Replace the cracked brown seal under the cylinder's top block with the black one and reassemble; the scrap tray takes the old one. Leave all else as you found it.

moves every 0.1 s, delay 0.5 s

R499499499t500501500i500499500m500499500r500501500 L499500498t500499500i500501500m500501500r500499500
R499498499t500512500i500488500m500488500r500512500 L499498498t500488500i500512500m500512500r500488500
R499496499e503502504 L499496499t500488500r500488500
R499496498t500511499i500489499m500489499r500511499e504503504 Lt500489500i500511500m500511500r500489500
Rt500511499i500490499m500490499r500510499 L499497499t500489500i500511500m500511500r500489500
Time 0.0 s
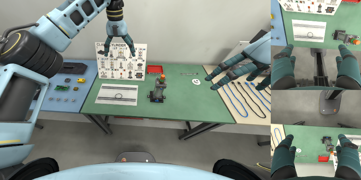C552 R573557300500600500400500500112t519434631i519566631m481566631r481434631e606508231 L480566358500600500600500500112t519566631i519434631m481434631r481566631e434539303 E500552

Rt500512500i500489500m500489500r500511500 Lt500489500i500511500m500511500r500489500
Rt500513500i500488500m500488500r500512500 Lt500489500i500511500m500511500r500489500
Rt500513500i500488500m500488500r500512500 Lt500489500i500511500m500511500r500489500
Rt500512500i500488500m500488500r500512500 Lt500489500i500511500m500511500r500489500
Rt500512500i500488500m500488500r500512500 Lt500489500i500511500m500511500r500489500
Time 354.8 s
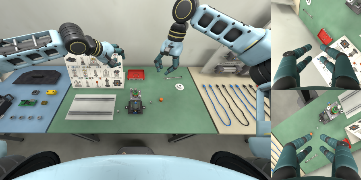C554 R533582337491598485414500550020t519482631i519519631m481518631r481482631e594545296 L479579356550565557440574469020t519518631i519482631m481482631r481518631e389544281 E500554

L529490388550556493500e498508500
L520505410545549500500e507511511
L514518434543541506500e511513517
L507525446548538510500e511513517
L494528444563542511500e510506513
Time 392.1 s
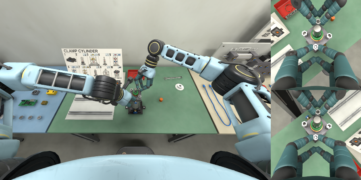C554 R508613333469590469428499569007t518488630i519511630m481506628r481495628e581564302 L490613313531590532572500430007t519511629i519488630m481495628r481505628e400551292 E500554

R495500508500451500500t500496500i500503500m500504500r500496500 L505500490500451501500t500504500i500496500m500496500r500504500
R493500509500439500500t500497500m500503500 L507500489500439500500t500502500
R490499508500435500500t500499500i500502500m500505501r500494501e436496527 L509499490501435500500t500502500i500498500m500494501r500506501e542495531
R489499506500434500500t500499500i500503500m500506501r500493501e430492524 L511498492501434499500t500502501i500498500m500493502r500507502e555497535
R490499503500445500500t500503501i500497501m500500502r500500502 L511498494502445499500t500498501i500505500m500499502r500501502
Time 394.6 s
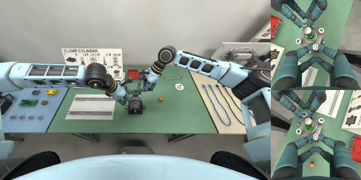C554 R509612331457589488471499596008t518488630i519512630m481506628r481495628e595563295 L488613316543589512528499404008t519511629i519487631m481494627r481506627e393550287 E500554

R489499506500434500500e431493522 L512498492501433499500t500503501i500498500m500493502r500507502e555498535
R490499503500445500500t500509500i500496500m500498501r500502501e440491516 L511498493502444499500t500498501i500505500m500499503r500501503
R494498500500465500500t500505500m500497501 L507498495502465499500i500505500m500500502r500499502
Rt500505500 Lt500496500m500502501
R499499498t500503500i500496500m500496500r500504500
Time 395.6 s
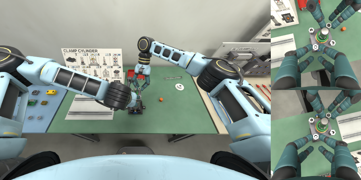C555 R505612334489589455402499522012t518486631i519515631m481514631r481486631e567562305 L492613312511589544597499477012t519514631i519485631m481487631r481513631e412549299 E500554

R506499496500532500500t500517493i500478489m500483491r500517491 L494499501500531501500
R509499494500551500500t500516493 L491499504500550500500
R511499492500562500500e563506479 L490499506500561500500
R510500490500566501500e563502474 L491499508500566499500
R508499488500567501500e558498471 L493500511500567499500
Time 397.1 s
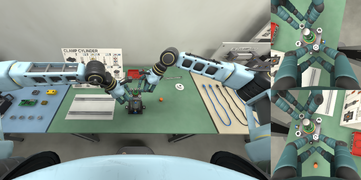C554 R509612330455589491478499598014t518485631i519515630m481509629r481491629e598563293 L488613316545589509521500402014t519515630i519484631m481492629r481509629e393550286 E500554

R499500501500489500500 L501500497500488500500
R497500505500469500500 L502500492500468500500m500499500
R495500508500450500500 L505500488500450500500r500501500
R492499509500439500500 L507500488501440500500
R490499508500435500500 L509499490501435500500
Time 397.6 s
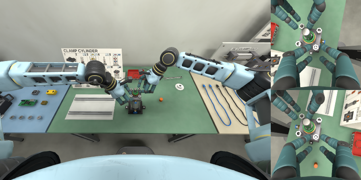C554 R509612330455589491478499598022t518481631i519519630m481519631r481482631e598563293 L488612316545589509521500402022t519520631i519481631m481482631r481518631e393549286 E500554

R488499506500434500500e429493524 L511499492501434499500e555498535
R490499504500445500500t500505500i500496501m500495500r500505500 L511498493502444499500t500495500i500505500m500505500r500495500
R494498501500466499500 L508498495502465499500
R497499499501484499500t500505500i500496500m500495500r500505500 L504498496501483500500t500494500i500505500r500495500
R499499498t500505500i500495500m500495500r500505500 Lt500495500i500505500m500505500r500495500
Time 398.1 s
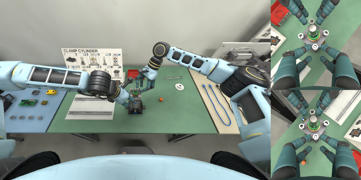C554 R508612333467589469431500572022t518481631i519519630m481519631r481481631e588564299 L490613313532590530569500427022t519520631i519481631m481481631r481519631e396548289 E500554

Rt500502499i500495498m500496498r500504498 Lt500498499i500503499m500503499r500497499
Rt501507496i500488495m500489495r500511495 L500500499t500494497i500511496m500510496r500490496
Rt501513494i500481491m500482491r500518491 Lt500489494i500520490m500518491r500482491
Rt500516492i500478488m500480489r500520489 Lt500486493i500525487m500521489r500479489
R503499498500512500500t500515493i500479489m500484491r500515491 L498500499500512500500m500516491r500484491
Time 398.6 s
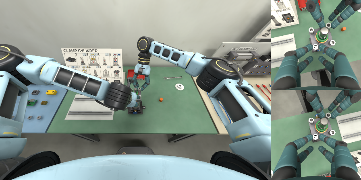C555 R505612334490589455402500522013t518486631i519515631m481514631r481486631e567562305 L492612312510589544598500478012t519514631i519485631m481485631r481515631e413548299 E500554

R507499496500532500500t500516493i500479489r500516491 L494500501500532500500t500486493m500516491r500484491
R509499494500551500500e553505486 L491500503500551500500t500486494
R511499492500562501500e562504480 L490499506500562500500i500524487
R510499489499566501500e563501474 L491499508500566499500
R508499487499567501500 L493499511500566499500
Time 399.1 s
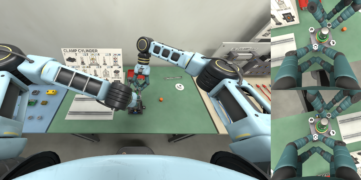C555 R505612333490589456402500521007t519488630i519511630m481506627r481495627e567562305 L492613312510589544598500478007t519511630i519487630m481495627r481505628e413548299 E500554

R505499488499555502500t500508497i500489495m500492496r500508496 L496499510501555498500t500494497i500514494m500508496r500492496
R503499492499534502500t500499500i500499500m500501500r500501500 L498499506501534498500t500501500i500501500m500501500r500501500
R500499498499503501500t500498500i500502500m500502500r500498500 L501499500501504499500t500502500i500498500m500498500r500502500
R498499504499473500500t500496500i500504500m500504500r500496500 L503500494500473500500t500504500i500496500m500496500r500504500
R495499508500451500500t500496500r500496500 L505500490500451501500t500505500i500495500m500493501r500506501
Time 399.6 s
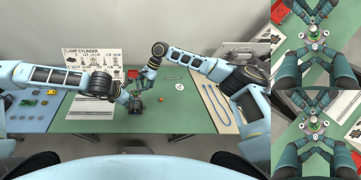C554 R508613332464590475443499582007t519488630i519511630m481506627r481495627e587564300 L489613314536590525557500418007t519510629i519487631m481495627r481505628e397548289 E500554

R493500509500439500500 L507500489500439500500t500506501i500495500m500491502r500508502
R490500508500435500500i500502500m500505501r500494501e436497527 L509499490501435500500i500498500m500492502r500508502e542494530
R488499506500434500500i500503500m500507502r500493502e429493524 L511498492502434499500m500493502r500506502
R490498503500445500500t500503501i500497501m500502503r500499503e440493516 L511498493502445499500t500496501i500504501m500501502r500498502
R494498500500465500500i500497501m500500502r500500502e459495510 L508498495502465499500i500504500r500497501
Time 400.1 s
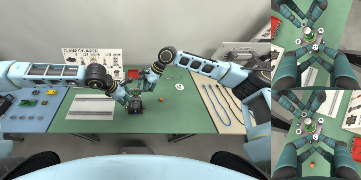C554 R509613331457589486467499594012t518485630i519514630m481508628r481493628e595563295 L489613315543589515533500406012t519513630i519484631m481492628r481508628e393548286 E500554

Rt500503501 Lt500495500i500505500r500496500
Rt500505500i500496500m500497500r500502500 Lt500496500i500505500m500504500r500496500
Rt500503499i500496499m500497499r500504499 Lt500498499i500502499m500502499r500498499
R500500499t500508497i500488495m500489496r500512496 Lt500495498i500508497m500508497r500493497
Rt500513494i500479490m500481491r500520491 Lt500490495i500517492m500516492r500485492
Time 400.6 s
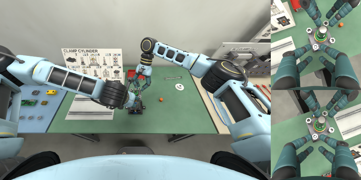C555 R506613334486589457405499530016t518484631i519516631m481514630r481486630e572563304 L492613312514589543595499470018t519516631i519482631m481484631r481516631e409546297 E500554

Rt500516492i500476487m500479489r500521488 Lt500485492i500525487m500523487r500478488
R503500498500511499500i500478488m500483490r500517490 L498499499500511500500m500518490
R506500496500532500500t500516493i500477488m500482490r500518490 L494499501500531501500r500483491
R509499494500550500500 L491499503500550501500t500486494
R511499492500562500500e563505479 L490499506500561500500
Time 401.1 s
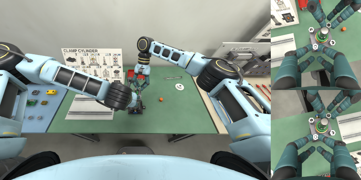C554 R505612334490589456402499521008t518487631i519512630m481507629r481493629e567562305 L492613312510589544598500478009t519511630i519486631m481491630r481509629e413546299 E500554

R510500489500566500500e563501474 L491499508500566499500
R508500488499567501500e558498471 L492499511500567499500
R506499488499555502500t500508497i500488495m500491496r500509496e544496475 L495499510501555498500t500493497i500513495m500509496r500491496
R503499492499534502500t500501500i500501500m500500499r500500499 L498499507501534498500t500501500i500501500m500501500r500501500
R500499498499504501500t500498500i500502500m500502500r500498500 L500499501501504499500t500502500i500498500m500498500r500502500
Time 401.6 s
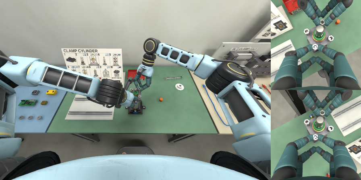C554 R507613333475590463416500555007t518488630i519511630m481506628r481495628e576563304 L491613312524590537583501445007t519510629i519487630m481494628r481505628e405546295 E500554

R498500504499473500500t500496500i500503500m500504500r500496500 L503499494501473500500t500504500i500496500m500496500r500504500
R495500508499451500500t500494500i500505500m500507501r500492501 L505500490500451501500t500505500i500494500m500492501r500507501
R492500509500439500500t500494500i500506500m500509502r500490502 L507500489501439500500t500506501i500494500m500491502r500509502
R490499508500435500500t500497500m500508502r500491502 L509499490501435499500i500498500m500492502r500508502
R488499506500434500500e430494523 L512498491502434499500r500506502e555497535
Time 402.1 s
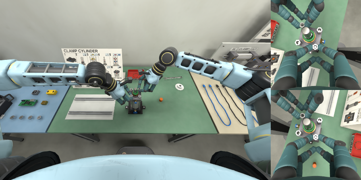C554 R509613330456589490476499597009t518487631i519513631m481507628r481494629e597563294 L488613316544589510524499403009t519511630i519486631m481493629r481507628e393548286 E500554

R490498503500445500500t500504500i500496500m500498501r500503501e440491516 L511498493502445499500t499496500i500509500m500503501r500498501
R494498500500465500500r500504501e460495509 L508498495502465500500m500503501r500497501
Rt500504500r500504500e482496503 Lt500495500i500504500m500504500r500496500
Rt500504500i500496500m500496500r500504500 Lt500498500m500501500r500498500
Rt500504500i500496500 Lt500497499i500506498m500506498r500494498
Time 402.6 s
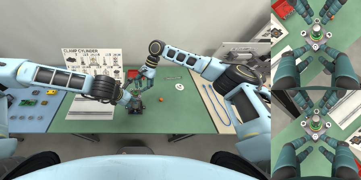C554 R507613333474589463418500558022t518480631i519519631m481516630r481483630e582564302 L490613313526590536581500442022t519518631i519480631m481484630r481516630e400546291 E500554

Rt500504500 Lt500492497i500516494m500515494r500486494
R500500499t500503498i500494497m500494497r500507497 L500499499500500500500t500487493i500524488m500522488r500479489
Rt500509496i500485493m500485493r500515493 Lt500487493i500524487m500519489r500482489
Rt500515493i500477488m500478488r500523487 Lt500486493i500525487m500518490r500483490
Rt500515493r500518489 Lt500486494m500517491r500483491
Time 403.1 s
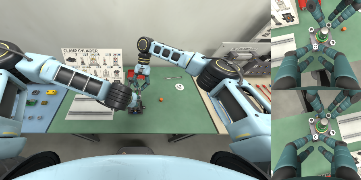C554 R505612334490589456402499522013t518485631i519515631m481513631r481487631e567562305 L492613312510589544598500478012t519513631i519485631m481486631r481513631e414546299 E500554

R503499498500511500500t500515493i500478489m500482490r500518490 L498499499500511500500
R506499496500532500500 L494499501500532500500
R509499494500551500500r500518490 L491499503500551500500
R511499492500562500500 L490499506500562500500
R510499489500566501500e563502474 L491500508500566499500
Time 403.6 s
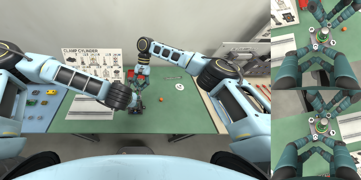C554 R505613334490589456402500521007t518487630i519511630m481506628r481495628e567562305 L492613312510589544598500478007t519511629i519488630m481495628r481505628e414546299 E500554

R508500487500567501500e558498471 L493499510501567499500
R506499488499555502500t500508497i500489495m500491495r500510495e544495475 L496499509501555498500t500493498i500513495m500509496r500491496
Rt501500500i500501500m500499500r500500499e524497485 L499499506501534498500t500501500i500501500m500500499r500501500
R500499498499503501500t500498500i500502500m500502500r500498500 L501499500501504499500t500502500i500498500m500498500r500502500
R498500504499473500500t500496500i500503500m500504500r500496500 L503500494501473500500t500504500i500496500m500496500r500504500
